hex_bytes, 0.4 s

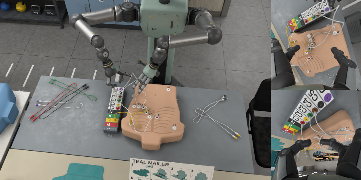R -138 1390 1067, 36 87 -35, 72 -2 69, 22, tips 0 -21 129, 23 102 129, 0 19 130, -23 100 131. L 33 1300 1016, -32 95 -5, 54 22 81, 91, tips 0 55 145, 23 -100 132, 0 -53 147, -23 -102 129. Base. Camera 1571, -2 81 59, 100 2 0

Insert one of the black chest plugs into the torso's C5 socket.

7FB802802800800800D2F8008008008008008008008008008008008003FA9A57007B48DED417C48007D37F48008008008008B6760800800800800800800
